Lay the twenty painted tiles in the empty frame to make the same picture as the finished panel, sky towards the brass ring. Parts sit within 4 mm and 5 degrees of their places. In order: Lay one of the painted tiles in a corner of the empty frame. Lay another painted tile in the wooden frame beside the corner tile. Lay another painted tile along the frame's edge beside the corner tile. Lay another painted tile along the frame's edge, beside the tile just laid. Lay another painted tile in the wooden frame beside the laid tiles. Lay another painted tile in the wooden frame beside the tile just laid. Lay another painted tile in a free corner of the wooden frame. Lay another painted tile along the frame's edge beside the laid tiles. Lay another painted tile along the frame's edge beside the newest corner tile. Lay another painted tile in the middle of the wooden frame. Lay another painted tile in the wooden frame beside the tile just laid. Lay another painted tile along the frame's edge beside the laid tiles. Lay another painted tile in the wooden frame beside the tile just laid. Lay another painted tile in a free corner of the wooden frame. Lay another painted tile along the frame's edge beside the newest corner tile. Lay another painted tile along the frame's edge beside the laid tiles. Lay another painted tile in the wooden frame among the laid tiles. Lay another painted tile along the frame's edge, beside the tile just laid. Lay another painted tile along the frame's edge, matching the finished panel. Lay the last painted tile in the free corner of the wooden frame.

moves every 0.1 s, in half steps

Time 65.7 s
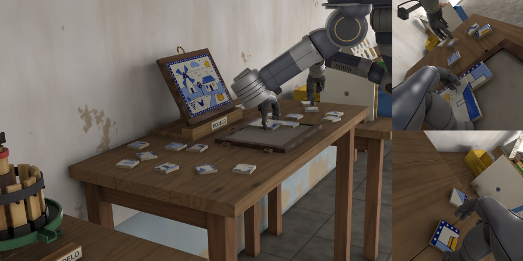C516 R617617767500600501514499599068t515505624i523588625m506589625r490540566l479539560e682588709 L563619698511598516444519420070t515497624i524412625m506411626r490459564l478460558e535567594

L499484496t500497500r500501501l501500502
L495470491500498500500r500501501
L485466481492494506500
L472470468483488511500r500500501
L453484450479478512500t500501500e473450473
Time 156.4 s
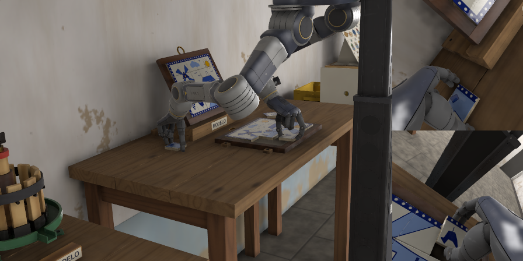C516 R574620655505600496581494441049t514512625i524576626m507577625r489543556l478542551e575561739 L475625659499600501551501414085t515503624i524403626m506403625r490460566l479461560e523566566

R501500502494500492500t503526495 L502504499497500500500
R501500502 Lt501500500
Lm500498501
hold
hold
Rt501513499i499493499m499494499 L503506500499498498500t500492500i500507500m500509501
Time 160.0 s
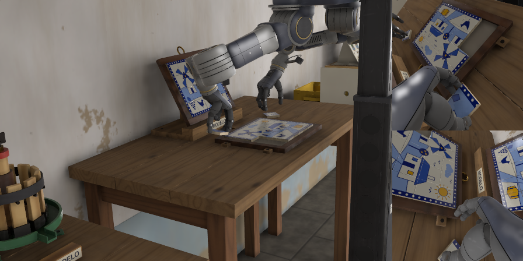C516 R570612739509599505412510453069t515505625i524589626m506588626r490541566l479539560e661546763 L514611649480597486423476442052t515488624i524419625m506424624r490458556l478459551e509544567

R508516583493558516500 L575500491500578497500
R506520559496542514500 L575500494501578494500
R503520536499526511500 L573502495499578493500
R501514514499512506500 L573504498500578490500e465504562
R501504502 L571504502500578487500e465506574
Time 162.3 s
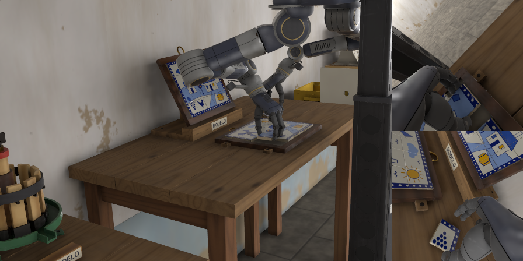C516 R571617750500600500402500480069t515505625i524589626m506588626r490541566l479539560e672553752 L554617651500600500433500574052t515488624i524419625m506424624r490458556l478459551e496552614

R502540499 L497516500500508500500
R502540499 L501512502
R500530497 L504504502
R503516497 L503502500
R503506497m500501500
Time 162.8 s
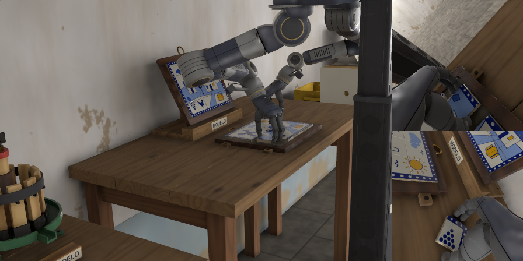C516 R571624750499600500402499480069t515504624i524589626m506588625r490541566l479539560e672557751 L554620652500600500435500576052t515488624i524419625m506424624r490458556l478459551e497554616

Rt500501500 L500504500
Rt500502500 L500506500
L502506499t504470494i498518497r500499499l500499500
Ri500499500 L503504500
Rm501501500
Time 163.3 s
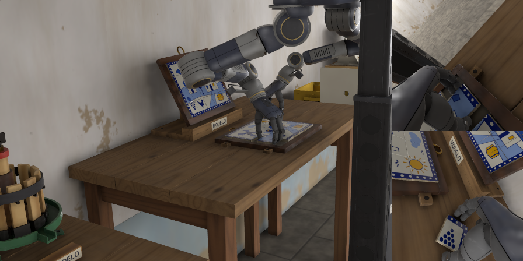C516 R571624750499600500402499480069t515504624i524589626m506588625r490541566l479539560e671557751 L554621652500600500435500576052t515488624i524419625m506424624r490457556l478458551e497554616

hold
Rt500503500
Rm500501501
Rt500506500i500496500m500496501 Lt502477496i498514498m500509498
Rt500513500i500489499m500488500 Lt501492500i499505500m500503500
Rt500513500i500489500 Lt500501500i500499500m500499500
Rt500502500i500499500m500496500 L502498499503500503500t500502500i500498500m500498500
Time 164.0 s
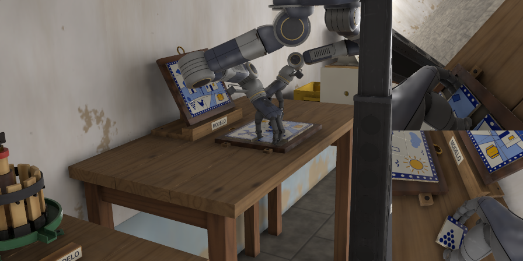C516 R571624750499600500402499480054t514509624i524579625m507579625r490541566l479539560e672557751 L554621652500600500435500576055t515490624i524418625m506422625r490457556l478458551e497554616

Rt501514499i499496500m500498499r500500498l500500499 L503496497508498507500t500502500i500497500m500497500
Rt502525497i499491499m499493498r500500497l500500497 L503494495513486513500t500503500i500496500m500496500
Rt503533494i499486498m499488497 L502492493518472516500t500506500i500493500m500491500r500502504l501502503
Rt502529495r500500497l501500497 L494492499514466514500t500504500i500495500l500501503e496486460
Rt502530494i499484497m500486497r500500497 L485494507509468511500t500502500i500496500r500502507l500501504
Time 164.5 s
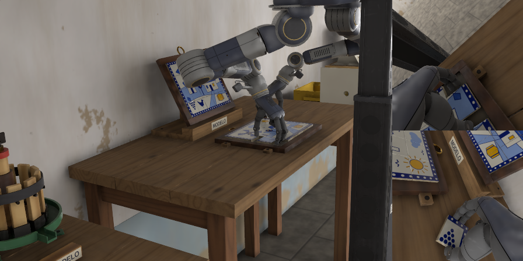C516 R571624750500600500402500480050t515514624i524578625m506578624r490540562l479540556e671557751 L553620652486598510422483560069t515495625i524411625m506413625r490459559l478459554e496552609

Rl501501498 L479498515504482505500i500501500r500500504l500501502
Rr500500497l500501498 L477500519i500501500r500500502l501502504
Rl500500498 L480500516t500499500r500500502
R502502499r500501497l500500498 L486500511l500501504
R502486493500496500500e499486508 L494500505501500502500i500501500r500500502l500500502
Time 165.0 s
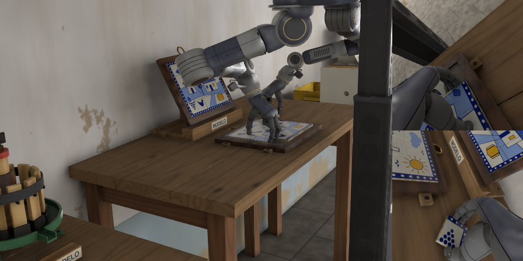C516 R571624750500600500402500479049t514513624i524578625m507578625r490541558l478540553e671557751 L548619656485598510419482556070t515495624i524410625m506410625r490459564l479461559e496551607

R500468484500490497500r500501498l500501498 L498496501r500500502
R497454458504476492500 L503484497m500502501
R493452428506458485500 L503472495500498500500
R491458399509440482500r500501499l500501499 L495466494499488498500i500503500
R492466378512428483500 L482466494499474496500i500501500
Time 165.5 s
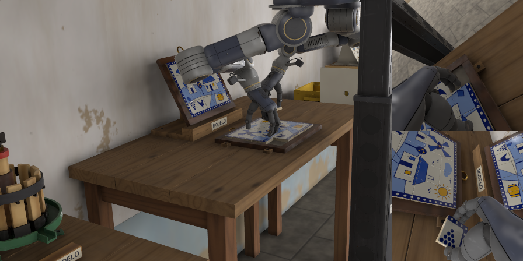C516 R570613732510599508418513444049t514513624i524578625m507578625r490542557l478542551e661549762 L547613656485598509416482551067t515495624i524413625m506412626r490459566l479461559e495549605

R494478369512424486500e372480554 L467480488500456497500
R496490367510422490500e356488541 L455494485500440500500i500499500
R497496369508422494500e345500522 L447500486500428500500
R498498370506422498500 L443498484500422500500e536496407
R498498373500422500500 L443492484501422504500e537490416
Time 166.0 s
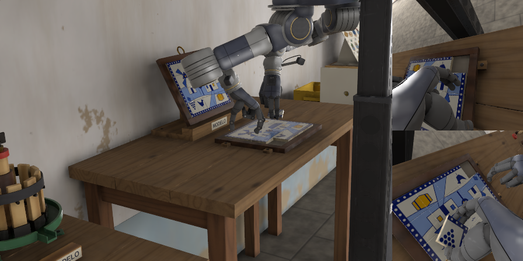C516 R568611697505597524480524405049t514514624i524578625m507578625r490542556l478542551e620546770 L533611652483598498402483490068t515495624i524412625m506412626r490459566l479461559e501548582

R498500373497422500500 L443488487499422508500e536488427
R499502375493422498500 L442484488496420508500e535488438
R498502376487422497500 L440484486496420508500e536490446
R497504379483422495500 L440484486497422505500e535494451
R499506380484424493500 L442484485498422501500e534494460
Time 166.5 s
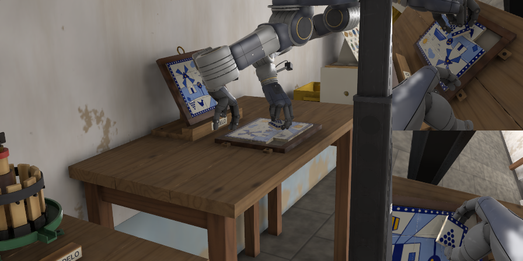C516 R566612662493599513552514416049t514514624i524578625m507578625r490542556l478542551e581552751 L516607648485597482438476425068t515495624i524412625m506412626r490459566l479461559e511545565

R497512394484432490500 L440484486501422502500e534494462
R498518412486444488500 L439484485503422500500e535498467
R499520439487460490500 L440482486504420499500e535502470
R500522464491474492500 L440482486507420499500e536504471
R500514484 L441482484508422501500
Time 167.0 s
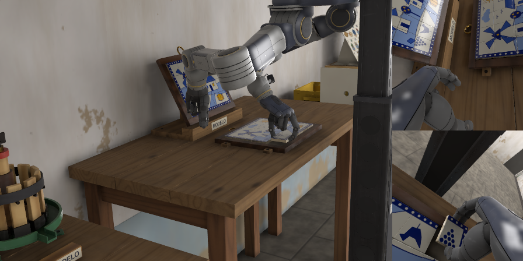C516 R565617643500600500582500443049t514514624i524578625m507578625r490542556l478542551e566558727 L499603643502598481508481402068t515495624i524412625m506412626r490459566l479461559e521545555

L442482482511422504500
R501498502498500501500 L444482481513422507500
L444482481513422507500
L451486483513430510500
R503500500 L462488487512442511500e519524498
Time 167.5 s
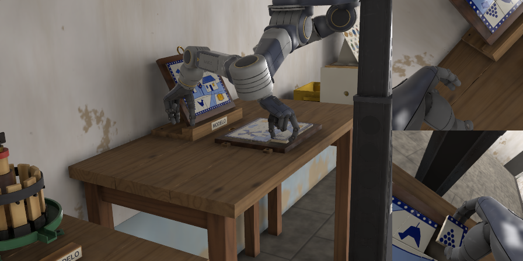C516 R565617643500600500582500443049t514514624i524578625m507578625r490542556l478542551e566558727 L483598639503600496571495430068t515495624i524412625m506412626r490459566l479461559e531550551

L475490492509460508500
L486494496505476506500
Rt504530494i498485498m499487497r500501499 L496496498502488506500
hold
L503500500500500500500
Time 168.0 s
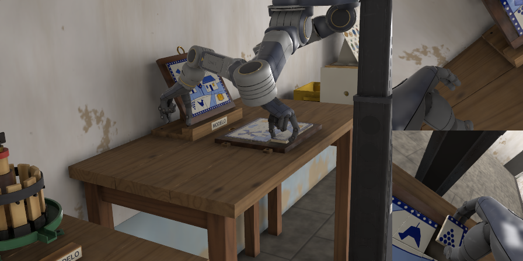C516 R565617643500600500582500443049t515514625i524578625m506578625r490543556l478542551e566558727 L480597638499600500582501442068t515495624i524412625m506412626r490459566l479461559e534554551

hold
Rt502528494m500488497
hold
R504498502
hold
R504500502
hold
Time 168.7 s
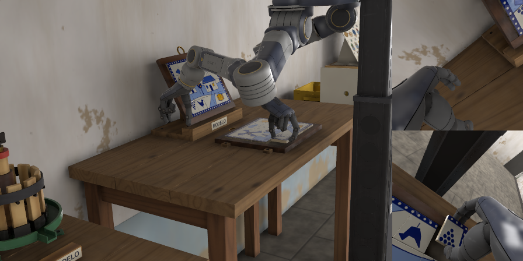C516 R565617643500600500582500443049t515514625i523578626m506578625r490543556l478542551e566558727 L479598638500600500582500442068t515495624i524412625m506412626r490459566l479461559e534554551

Rt501527494i499485497
hold
R501504502
R501512504
R501514507500498500500
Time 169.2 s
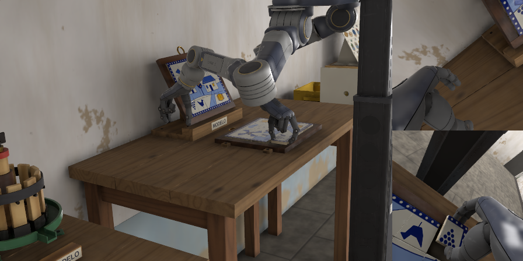C516 R565619644500600500582500443049t514514624i524578625m506578625r490543556l478542551e566559727 L479598638500600500582500442068t515495624i524412625m506412626r490459566l479461559e534554551

R502508506
R504502505499500498500
R503500503496500495500i499486497
R503502503495500491500
R503502503494500489500
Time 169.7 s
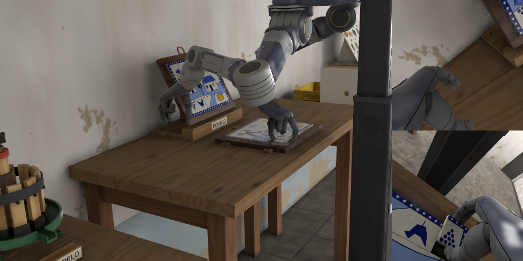C516 R565620645505600497582494444049t514514624i524578625m506578625r490543556l478542551e568561728 L479598638500600500582500442068t515495624i524412625m506412626r490459566l479461559e534554551

R503500503495500494500
R501500502497500497500
R503500500
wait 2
Rt501514498i499493499m500494499
Rt500501500i500500501m500499500
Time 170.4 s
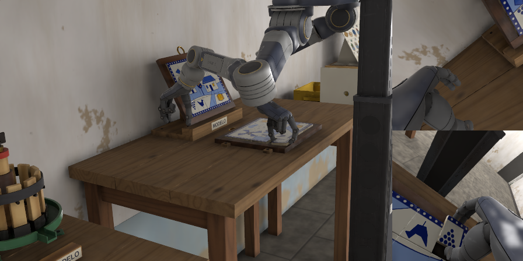C516 R565620645508600495582491444050t514513624i524578625m507578625r490543556l478542551e568562728 L479598638500600500582500442068t515495624i524412625m506412626r490459566l479461559e534554551

R503498500502500506500t500499500i500502500m500501500
R504496499506500511500t500498500i500503500m500503500
R505494496512500518500t500497500i500503500m500504500
R503492495517500525500t500493500i500507500m500508500r500499502l500499501e476464489
R497492500514502520500i500507500r500496503l501497503
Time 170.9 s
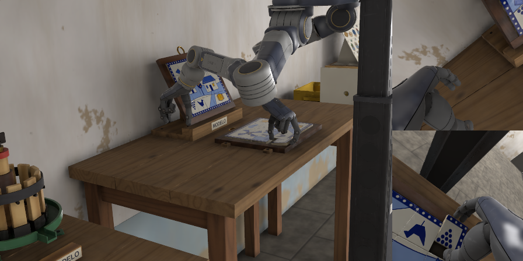C516 R565619644493600505582509444063t514507624i524585626m507586625r490542557l478541551e565558727 L479598638500600500582500442068t515495624i524412625m506412626r490459566l479461559e534554551

R489494506508502514500t501496500r500498506l500499504
R481496515t501499500r500499504l500499503
R478498520r500500503l501499505
R481500518r500500502
R489500512t500501500r500500502l501500504
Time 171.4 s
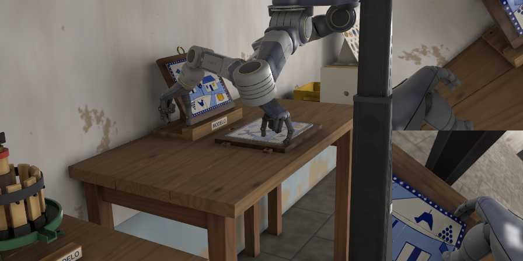C516 R559619648489599508581513443069t515505624i524588625m507588625r490540563l479539558e565555728 L479598638500600500582500442068t515495624i524412625m506412626r490459566l479461559e533554551

Rr500500502l500500502
Rr500500502
Rr500500502
hold
hold
R506484498i499499500
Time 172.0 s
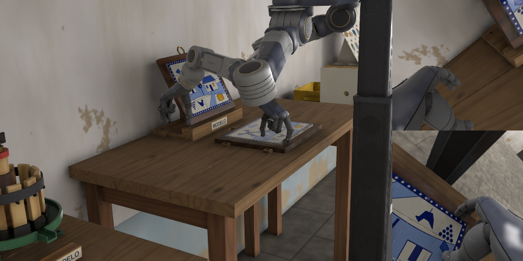C516 R559618649489599508581513443068t515505624i524589625m507589625r490540565l479539560e565555728 L479598638500600500582500442068t515495624i524412625m506412626r490459566l479461559e534554551

R509470498500502500500
R510468512500512500500e505484522
R509474534500524500500e520486548
R511484561501542502500i501500500e546494579
R512494585503558503500e573498600
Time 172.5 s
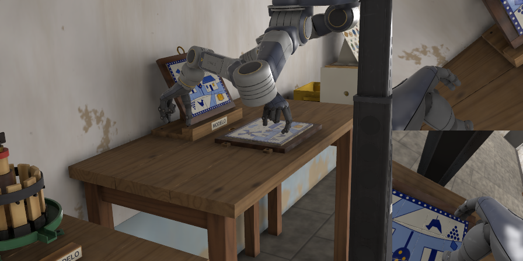C516 R561612658490599511564515425068t515505624i524588625m507588625r490540565l479539560e570552739 L479598638500600500582500442068t515495624i524412625m506412626r490459566l479461559e534554551

R513496600503568503500e597496607
R514494604504574502500e613492602
R513490605507576502500e620484588
R513486605510576502500
R514484607510576500500
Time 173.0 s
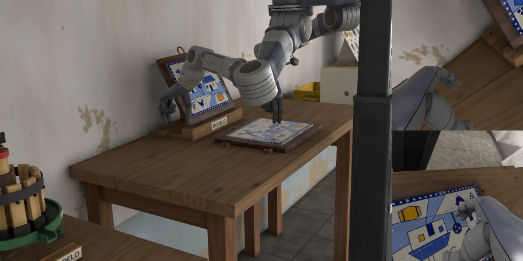C516 R565609688500598521499521402068t515505624i524588625m507588625r490540565l479539560e601549765 L479598638500600500582501442068t515495624i524412625m506412626r490459566l479461559e534554551

R513484608509576498500
R511484609504576499500e631476525 L503498500
R511484609502576499500e628474512
R512486611502576499500
R512484611500574503500
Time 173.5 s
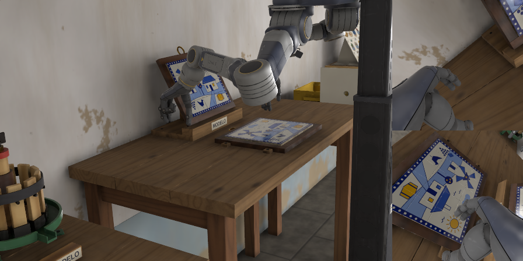C516 R568605718515597517433523429068t515505624i524588625m507588625r490540565l479539560e638543771 L480597638500600500582500442068t515495624i524412625m506412626r490459566l479461559e534554551

R512484611498574504500
R514484612497576505500
R515484611496576508500e588494463
R517484610498574510500
R517484610500574513500
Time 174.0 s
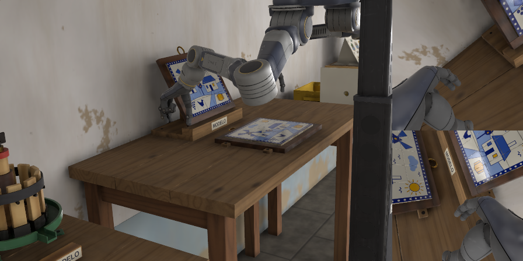C516 R572600749514599501401514492068t515505624i524588625m507588625r490540565l479539560e666542761 L480597638500600500582500442068t515495624i524412625m506412626r490459566l479461559e534554551

R517486607501574517500
R515486596504566517500
R513488577504554515500e526512474
R509490552504538512500e515510483
R507494531505524506500
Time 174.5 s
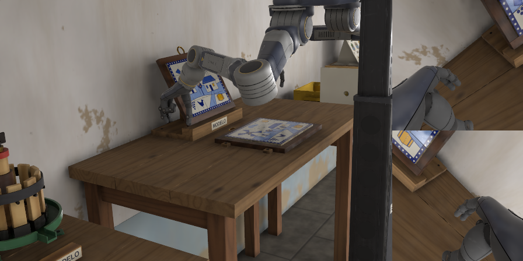C516 R575597771500600499409501542068t515505624i524588625m507588625r490540565l479539560e677547751 L480597638500600500582500442068t515495624i524412625m506412626r490459566l479461559e534554551

R503498513503512503500
R501498502501502502500
hold
hold
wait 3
R502500496
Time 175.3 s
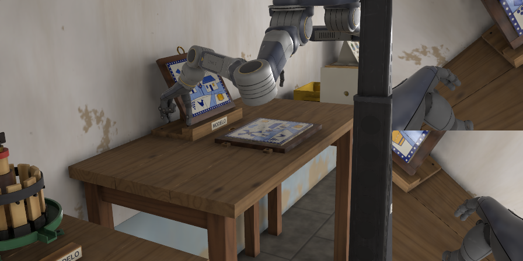C516 R575597772499600500411499545068t515505624i524588625m507588625r490540565l479539560e677548751 L480597638500600500582500442068t515495624i524412625m506412626r490459566l479461559e534554551

hold
hold
hold
hold
hold
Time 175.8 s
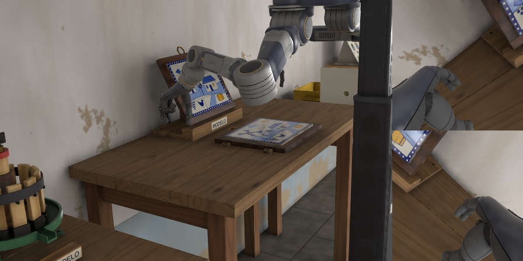C516 R575597772499600500411499545068t515505624i524588625m507588625r490540565l479539560e677548751 L480597638500600500582500442068t515495624i524412625m506412626r490459566l479461559e534554551

hold
hold
hold
hold
hold
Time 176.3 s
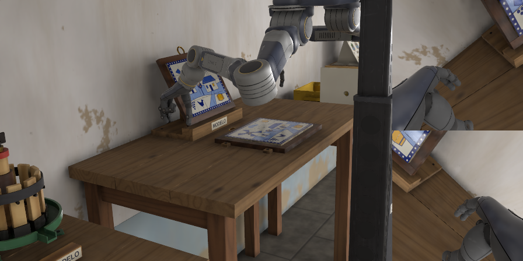C516 R575597772499600500411499545068t515505624i524588625m507588625r490540565l479539560e677548751 L480597638500600500582500442068t515495624i524412625m506412626r490459566l479461559e534554551

done
